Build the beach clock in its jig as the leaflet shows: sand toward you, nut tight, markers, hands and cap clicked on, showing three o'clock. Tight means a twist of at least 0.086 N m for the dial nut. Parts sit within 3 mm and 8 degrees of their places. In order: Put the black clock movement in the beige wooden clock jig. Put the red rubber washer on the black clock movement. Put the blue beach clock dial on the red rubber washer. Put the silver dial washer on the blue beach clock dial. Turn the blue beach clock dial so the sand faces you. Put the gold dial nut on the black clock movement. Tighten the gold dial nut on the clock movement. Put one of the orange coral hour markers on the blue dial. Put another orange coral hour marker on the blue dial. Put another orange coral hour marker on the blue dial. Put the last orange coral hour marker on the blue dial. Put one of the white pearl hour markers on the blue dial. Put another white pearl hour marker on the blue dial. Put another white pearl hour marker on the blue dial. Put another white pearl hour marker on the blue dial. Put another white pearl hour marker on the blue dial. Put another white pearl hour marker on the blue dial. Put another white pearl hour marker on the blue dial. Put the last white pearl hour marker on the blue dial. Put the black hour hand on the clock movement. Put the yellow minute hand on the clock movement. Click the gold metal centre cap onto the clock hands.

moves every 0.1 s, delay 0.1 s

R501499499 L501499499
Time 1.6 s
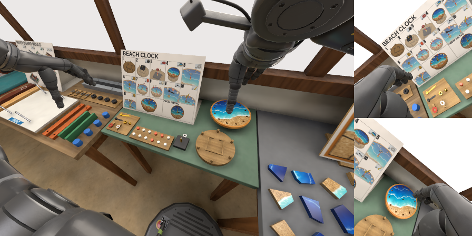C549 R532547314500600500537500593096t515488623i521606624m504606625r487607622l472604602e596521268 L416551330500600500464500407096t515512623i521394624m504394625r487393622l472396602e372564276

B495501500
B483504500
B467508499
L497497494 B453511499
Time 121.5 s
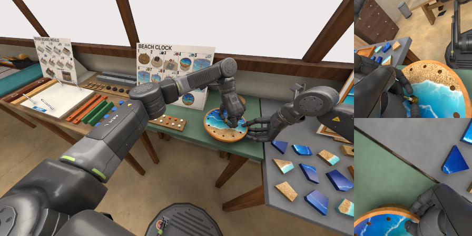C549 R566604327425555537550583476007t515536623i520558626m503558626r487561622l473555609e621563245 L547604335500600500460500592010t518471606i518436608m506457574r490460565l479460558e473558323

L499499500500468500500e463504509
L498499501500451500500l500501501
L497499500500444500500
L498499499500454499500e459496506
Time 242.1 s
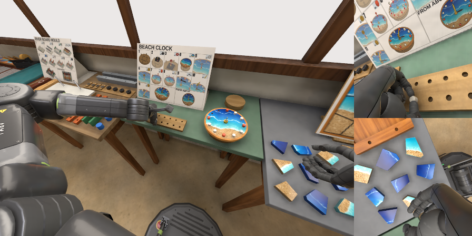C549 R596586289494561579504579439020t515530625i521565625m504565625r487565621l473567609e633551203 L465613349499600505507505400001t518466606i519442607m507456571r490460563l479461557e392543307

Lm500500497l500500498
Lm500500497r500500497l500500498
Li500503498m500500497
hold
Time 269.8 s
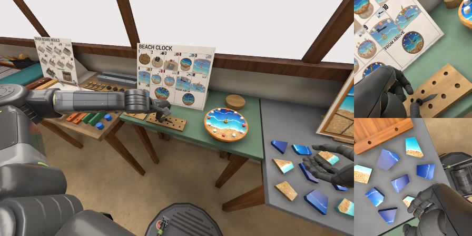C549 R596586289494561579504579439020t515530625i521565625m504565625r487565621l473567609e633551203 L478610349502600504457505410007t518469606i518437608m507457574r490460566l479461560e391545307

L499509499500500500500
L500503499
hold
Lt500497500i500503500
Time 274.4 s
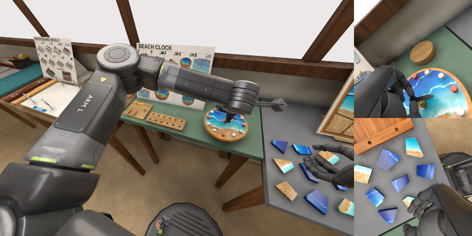C549 R596586289494561579504579439020t515530625i521565625m504565625r487565621l473567609e632551203 L546595336501600504476504403002t517466606i519442608m507456567r490459559l479460554e462533325

L499499500500498500500t501497499
L499499499500497500500
L499499499500496500500
L499499499500495500500
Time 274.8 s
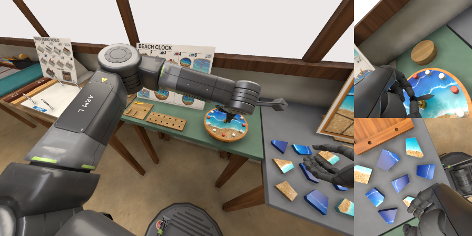C549 R596586289494561579504579439020t515530625i521565625m504565625r487565621l473567609e632551203 L546595336501600504480504402002t518466606i519442608m507456567r490459559l479460554e464533325

L499500500500495500500
L498500499500495500500
L498499499500495500500
L499499499500494500500
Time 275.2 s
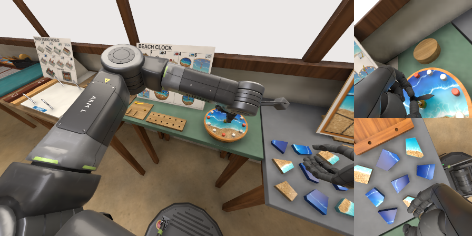C549 R596586289494561579504579439020t515530625i521565625m504565625r487565621l473567609e632551203 L546596336501600504486504401002t518466606i519442608m507456567r490459559l479460554e465533325

L499499499500494500500
L499500499501495500500
L499499500501495500500
L498499500500495500500
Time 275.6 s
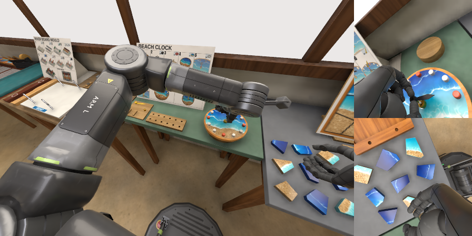C549 R596586289494561579504579439020t515530625i521565625m504565625r487565621l473567609e632551203 L546596336500600505494505400002t518466606i519442608m507456567r490459559l479460554e468534324

L498501499500496500500
L499504499500498500500
L499505500
L499502500
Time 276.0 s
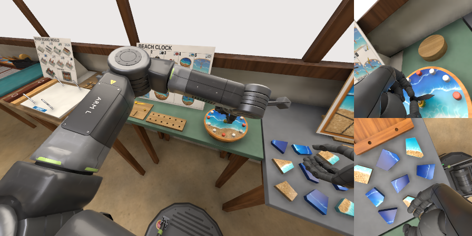C549 R596586289494561579504579439020t515530625i521565625m504565625r487565621l473567609e632551203 L546597336500600504498504400002t518466606i519442608m507456567r490459559l479460554e469535324

hold
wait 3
L498498500
hold
hold
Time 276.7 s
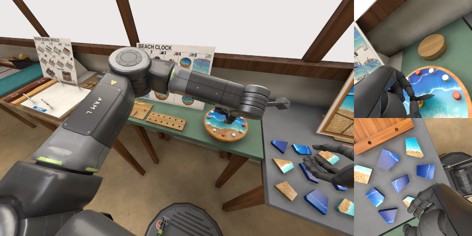C549 R596586289494561579504579439020t515530625i521565625m504565625r487565621l473567609e632551203 L546597336500600504498504400002t518466606i519442608m507456567r490459559l479460554e468535324

hold
L499502500500501500500t501495498i500503499e501497499
L499505500500503500500t502492496i501506497e499500500
L499507500t502490495i502509496m500500498r500499498l500499499e498503501
L498507499i502509495l500499498
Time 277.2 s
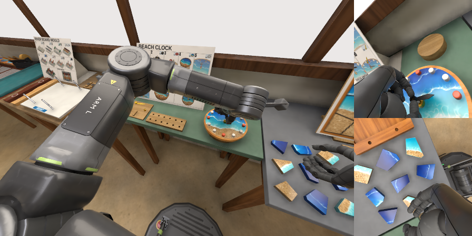C549 R596586289494561579504579439020t515530625i521565625m504565625r487565621l473567609e632551203 L546599336500600504495504400001t518465606i518442608m507456566r490459559l478460554e468535324

Lt501490495i502510495m500500497r500499498
Lm500499498r500499498l500499498
hold
hold
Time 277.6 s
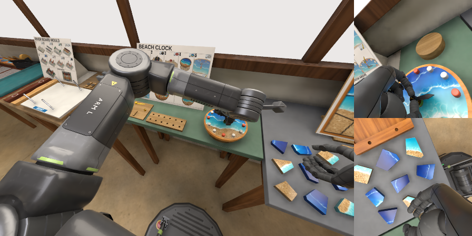C549 R596586289494561579504579439020t515530625i521565625m504565625r487565621l473567609e632551203 L546601336500600504495504400001t518465606i519442608m507455563r490457557l478458551e468536325

hold
L499500499500499500500
L499501499500498500500
L499503499500498500500
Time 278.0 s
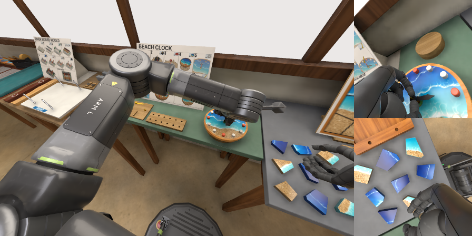C549 R596586289494561579504579439020t515530625i521565625m504565625r487565621l473567609e632551203 L546601336500600504496504400001t518465606i519443608m507455563r490457556l478458551e469536324

L499503500500498500500
L499504500
L499505499
hold
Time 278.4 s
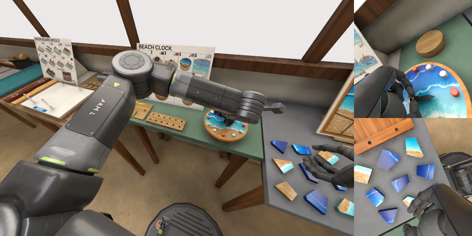C549 R596586289494561579504579439020t515530625i521565625m504565625r487565621l473567609e632551203 L546602336500600504498504400001t518465606i519442608m507455563r490457556l478458551e469537325

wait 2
L499502499
L499500499t502493497i501508496
L499499499t500498499i500503499
Lt500501500i500499500
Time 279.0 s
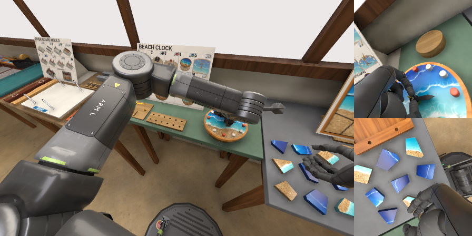C549 R596586289494561579504579439020t515530625i521565625m504565625r487565621l473567609e632551203 L546602336500600504498504400001t518465606i520442608m507455563r490457556l478458551e470537325

Lt500501500
Lt500502500i500498500
Lt500503500i500498500
L498499500i500498500
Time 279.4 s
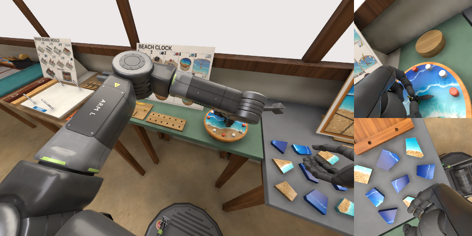C549 R596586289494561579504579439020t515530625i521565625m504565625r487565621l473567609e632551203 L546602336499600504498504400005t518467605i519440608m507455563r490457556l478458551e469537324

Lt500501500i500498500
L499497500i499498500m500501502r500501501l500501501
L499485500m500501505r500502504l500500503
L496472501t500500501i499499500m500502507l500501504
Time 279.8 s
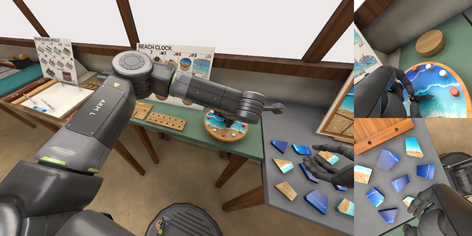C549 R596586289494561579504579439020t515530625i521565625m504565625r487565621l473567609e632551203 L546601336499600504498504400007t518468605i519438608m507456565r490458557l478458552e469536324

L482468506500503499500t500501501m500501507r500501507l501502506e478481502
L467475513500505500500m499500506e460482505
L454485520500507500500r500501504l500501502
L449495522500508500500r500500502l500500502
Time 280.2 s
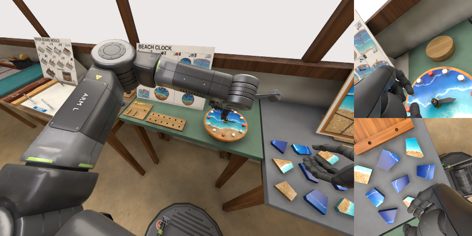C549 R596586289494561579504579439020t515530625i521565625m504565625r487565621l473567609e632551203 L535591340500600505492505400007t518469606i518437608m506457573r490460564l478460558e455530326

L448502522500508500500m500500501r500500502
L448505522500508500500e438506498
L448506522500508500500l501501501e439505493
L448506522500508500500e440507489
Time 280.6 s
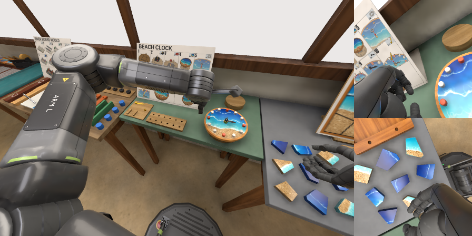C549 R596586289494561579504579439020t515530625i521565625m504565625r487565621l473567609e632551203 L515593349501600505481505402007t518469606i518437608m506457574r490460566l478460559e431532325

L448505521500508500500e443509485
L448506522500508500500e443510481
L449505522500508500500
L448507522500508500500
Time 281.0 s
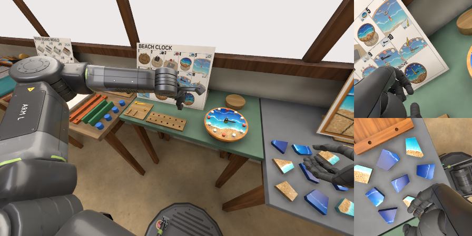C549 R596586289494561579504579439020t515530625i521565625m504565625r487565621l473567609e633551203 L495595358501600505470505405007t518469606i518437608m506457574r490460566l479461560e409536318

L448507521500508500500
L448506522500508500500
L448505522500508500500
L449506522500508500500e472507476
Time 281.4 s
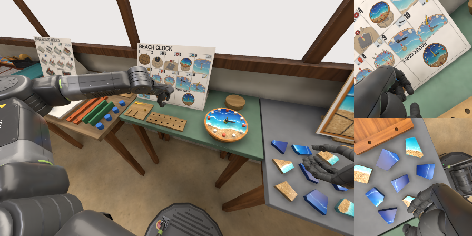C549 R596586289494561579504579439020t515530625i521565625m504565625r487565621l473567609e633551203 L474598367502600504459504409007t518469606i518437608m506457574r490460566l479461560e393542308

L449506522500508500500
L449505522500508500500
L449505521500508500500
L448506522501509500500
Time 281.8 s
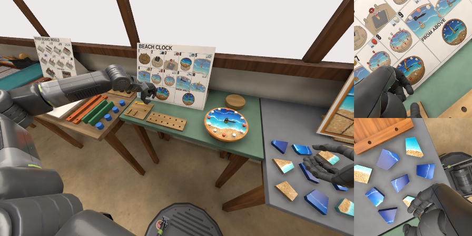C549 R596586289494561579504579439020t515530625i521565625m504565625r487565621l473567609e633551203 L454601376502600503450504414007t518469606i518437608m506457574r490460566l479461560e384544299

L449506522501509500500
L451506521500508500500
L460509517500506500500
L472513511501505501500
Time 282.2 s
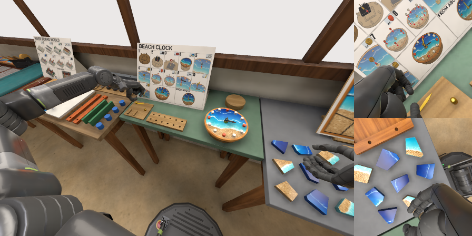C549 R596586289494561579504579439020t515530625i521565625m504565625r487565621l473567609e633551203 L435604384503600503441504419007t518469606i518437608m506457574r490460566l479461560e382547296

L486509505501503501500
L495503501
hold
hold
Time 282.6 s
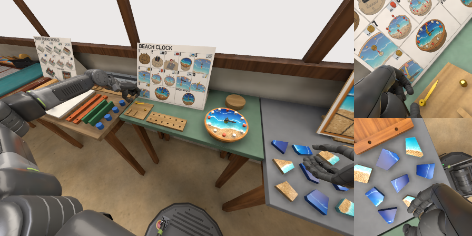C549 R596586289494561579504579439020t515530625i521565625m504565625r487565621l473567609e633551203 L431607386503600504439504421007t518469606i518437608m506457574r490460566l479461560e382548296

hold
hold
L502498499
hold
hold
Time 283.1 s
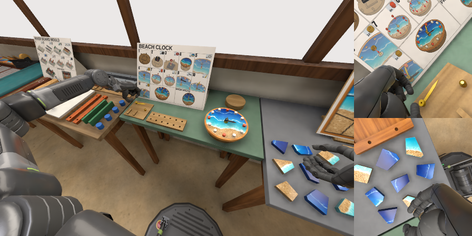C549 R596586289494561579504579439020t515530625i521565625m504565625r487565621l473567609e633551203 L432607386503600504439504421007t518469606i518437608m506457574r490460566l479461560e382548296

hold
L500508499e501498501
L500517499
L500520499
L500516499
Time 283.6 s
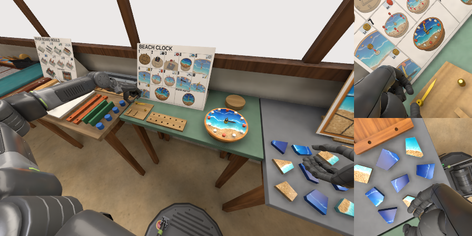C549 R596586289494561579504579439020t515530625i521565625m504565625r487565621l473567609e633551203 L432611386502600504439504421007t518469606i518437608m506457574r490460566l479461560e383548298

L500509499
hold
hold
Lt500497500i500503500
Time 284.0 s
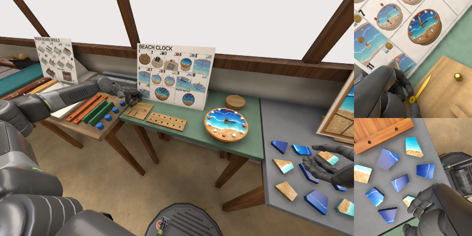C549 R596586289494561579504579439020t515530625i521565625m504565625r487565621l473567609e633551203 L432615386503600504439504421007t518469606i518437608m506457574r490460566l479461560e383549298

Lt500495500i500505500
Li500505500
Li501506500
Lt500502499i500501499
Lt500500498i500503497m500500498r500500498l500499498
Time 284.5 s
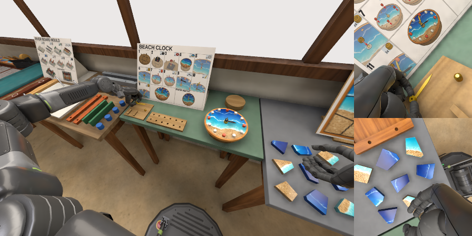C549 R596586289494561579504579439020t515530625i521565625m504565625r487565621l473567609e633551203 L432615386503600504439504421002t518466607i519442609m506457574r490460566l479461560e383549298

Lt500499498i500502498m500500497r500500497l500500497
Lt500497499i500503499m500500497
Lm500500497r500500497l500500498
Lm500500497r500500497l501499498
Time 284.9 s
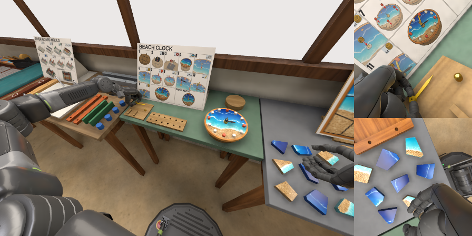C549 R596586289494561579504579439020t515530625i521565625m504565625r487565621l473567609e633551203 L432615386503600504439504421002t518466606i518443608m506456571r490460563l479461557e383549298

Lt500497499m500500497l501499498
Lm500500497r499499498l500499498
hold
hold
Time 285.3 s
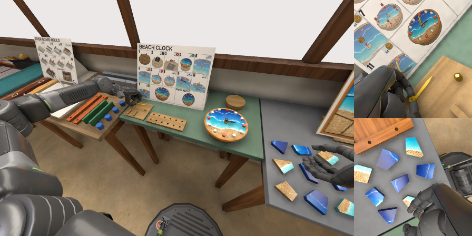C549 R596586289494561579504579439020t515530625i521565625m504565625r487565621l473567609e633551203 L432615386503600504439504421001t517466606i518443608m506456567r490459560l479460554e383549298

L500497499
L500495499
L500492499
L501488499
L502481498
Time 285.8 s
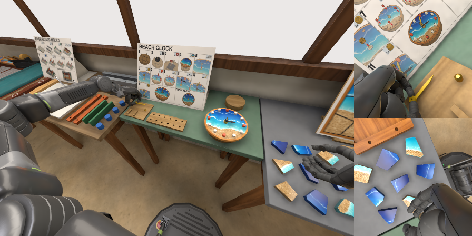C549 R596586289494561579504579439020t515530625i521565625m504565625r487565621l473567609e633551203 L432613386502600504439504421001t517466606i518443608m506456567r490459560l478460554e383549297

L507474496500498500500
L522477489500492500500
L539484482500486500500
L549489477500483500500
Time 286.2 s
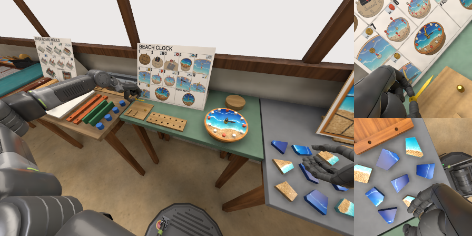C549 R596586289494561579504579439020t515530625i521565625m504565625r487565621l473567609e633551203 L437605383502600504444504417001t517466606i518443608m506456567r490459560l478460554e382547296

L551490477500482500500e510490512
L552490477500481500500t501497499i501503499m500499500r500499499l500500499e516488518
L551491477500481500500e523489524
L551492477500481500500e529490528
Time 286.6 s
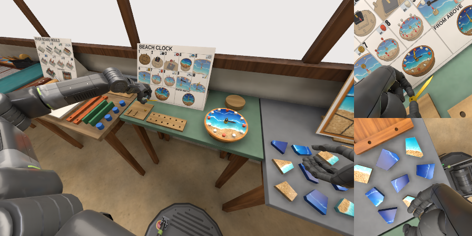C549 R596586289494561579504579439020t515530625i521565625m504565625r487565621l473567609e633551203 L457602375501600504466504406002t518466606i519443608m506456566r490458560l478459554e388543303

L551491477500482499500e535489530
L552490476500482499500e543486532
L551491476500482500500
L551491476500481500500
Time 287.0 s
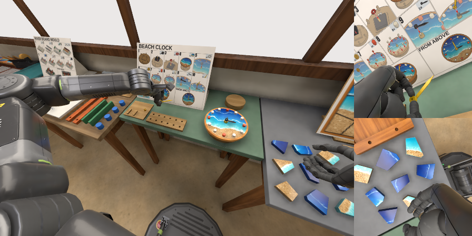C549 R596586289494561579504579439020t515530625i521565625m504565625r487565621l473567609e633551203 L478598365500600505491505401002t518466606i519443608m506456567r490458559l478460553e403538315

L550492477499481500500
L550492477499482500500e563488523
L551491477500482500500
L551490477500482500500
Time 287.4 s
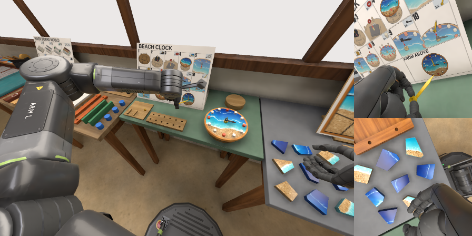C549 R596586289494561579504579439020t515530625i521565625m504565625r487565621l473567609e633551203 L498596356499600504516504401002t518466606i519443608m506456567r490458559l478460553e428533325

L550492476500482500500
L549492477500482500500e569493501
L550492477500482500500e571485493
L550491477500482500500e569489488
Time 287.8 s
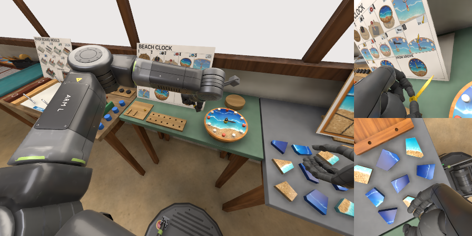C549 R596586289494561579504579439020t515530625i521565625m504565625r487565621l473567609e632551203 L518593347498600504541505409002t518466606i519443608m506456567r490458559l478460553e455530326

L550493476500482500500e569492482
L549497477500482500500e565498478
L547500479501483499500e560512478
L533510484500488499500e542525486
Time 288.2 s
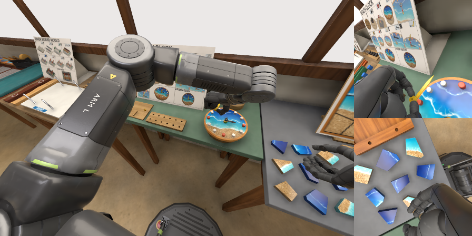C549 R596586289494561579504579439020t515530625i521565625m504565625r487565621l473567609e632551203 L539591339497600503562505422002t518466606i519443608m506456567r490458559l478460553e481530318

L519516491500493499500e526525492
L505512498e512514497
L501504499
hold
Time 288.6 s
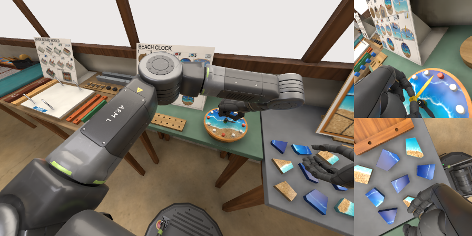C549 R595586289494561579504579439020t515530625i521565625m504565625r487565621l473567609e632551203 L546596335497600503569505428002t518466606i519443608m506456567r490458559l478460553e487537316

L499499499
L499499499500500500500
L498499500500499500500
L498499500500497500500
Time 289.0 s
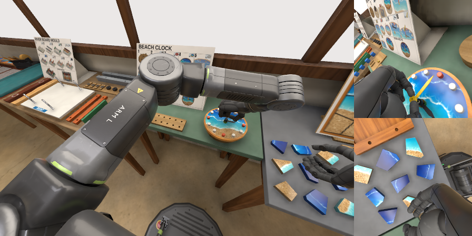C549 R596586289494561579504579439020t515530625i521565625m504565625r487565621l473567609e632551203 L546596335497600503569505428002t518466606i519443608m506456567r490458559l478460553e488537316

L498500500500496500500
L499500499500496500500
L499500499500496500500
L498499499500496500500
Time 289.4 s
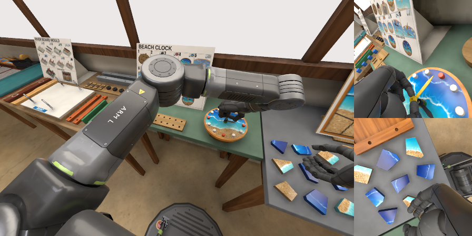C549 R596586289494561579504579439020t515530625i521565625m504565625r487565621l473567609e632551203 L546596335497600503573505432002t518466606i519443608m506456567r490458559l478460553e489538316

L498501499500497500500
L499504499500498500500
L499504499
L499502500
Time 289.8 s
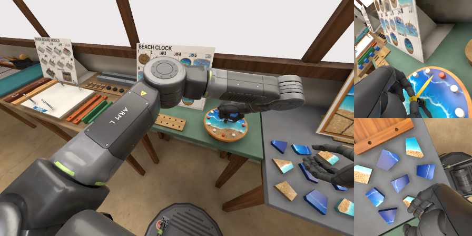C549 R596586289494561579504579439020t515530625i521565625m504565625r487565621l473567609e632551203 L546597335496600503576505435002t518466606i519443608m506456567r490458559l478460553e489539316

hold
hold
hold
hold
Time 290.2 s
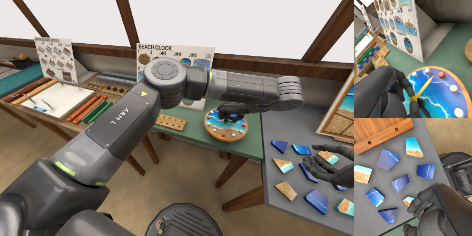C549 R596586289494561579504579439020t515530625i521565625m504565625r487565621l473567609e632551203 L546598335496600503576505435002t518466606i519443608m506456567r490458559l478460553e489539316

hold
L497499500
hold
hold
hold
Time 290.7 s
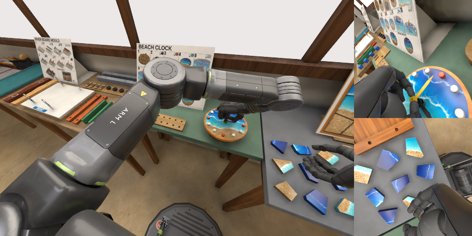C549 R596586289494561579504579439020t515530625i521565625m504565625r487565621l473567609e632551203 L546598335496600503576505435002t518466606i519443608m506456567r490458559l478460553e489539316

L498501500t501495498i500506497
L498504500t501491497i501509495m500500499r500500499
Lt502490495i502510494m500500498r500499498l501499499
L498501500m500500497l500499498
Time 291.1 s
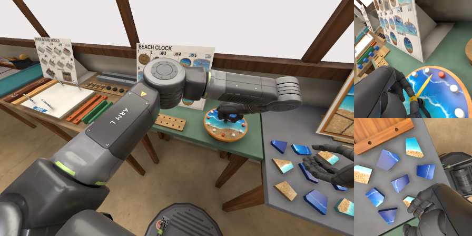C549 R596586289494561579504579439020t515530625i521565625m504565625r487565621l473567609e632551203 L545599335496600503576505435001t518466606i518443608m506456566r490458559l478460553e489540316

Lt501489495i502510494r500499498
hold
hold
L498499499500501500500
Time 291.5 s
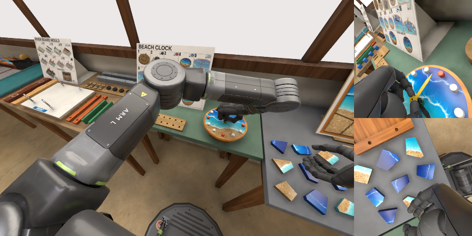C549 R596586289494561579504579439020t515530625i521565625m504565625r487565621l473567609e632551203 L545599336496600503576505435001t519466606i518443608m506456563r490457557l478459551e489540316

L498500499500502500500
L498501500500502500500
L498502500e499506501
L498504500500501500500e499510502
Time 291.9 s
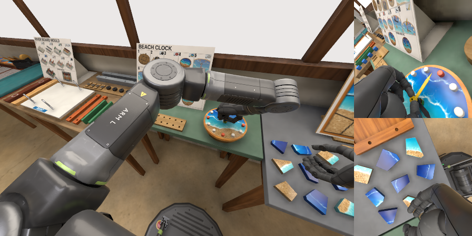C549 R596586289494561579504579439020t515530625i521565625m504565625r487565621l473567609e632551203 L545600336496600503574505433001t519466606i518443608m506456563r490457557l478459551e488540317

L498505500e498512502
hold
hold
hold
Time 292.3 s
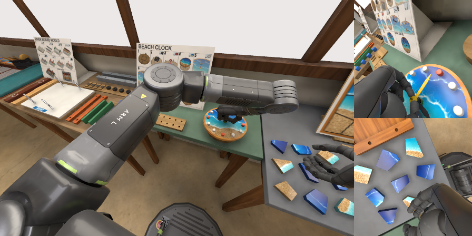C549 R596586289494561579504579439020t515530625i521565625m504565625r487565621l473567609e632551204 L545600336496600503574505432001t519466606i519443608m506456563r490457557l478459551e488543317

hold
L498502499
L498500499t501492497i502507497r500500499
Lt500497499i500503499
Lt500501500i500499500r500500501
L498500500r500500501
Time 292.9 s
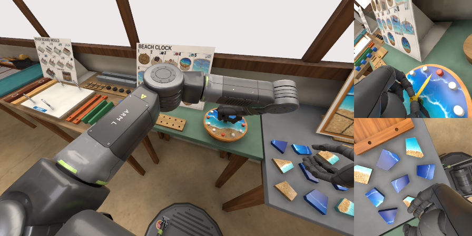C549 R595586289494561579504579439020t515530625i521565625m504565625r487565621l473567609e632551204 L545600335496600503574505432002t519466606i519443608m506456563r490457556l478459551e488543317

Lt500502500i500498500
Lt500503500i500497500
Lt499503500i499497500
Lt499503500
